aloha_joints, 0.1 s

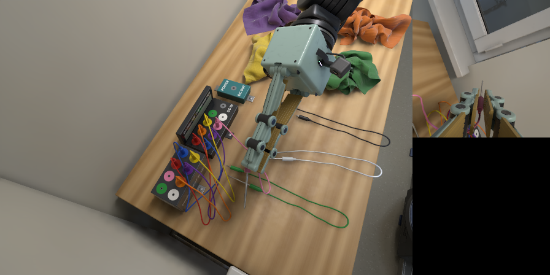R joints -5 55 94 84 67 -31, 873 384 208, 3 92 -39, 46 33 82, 10. Torso joints 183. Base. Camera 825 552 615, 34 -36 -87, -87 -47 -14
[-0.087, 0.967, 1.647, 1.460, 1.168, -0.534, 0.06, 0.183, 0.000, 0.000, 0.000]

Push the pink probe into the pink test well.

[-0.105, 0.981, 1.441, 1.263, 1.202, -0.582, 0.00, 0.183, 0.000, 0.000, 0.000]
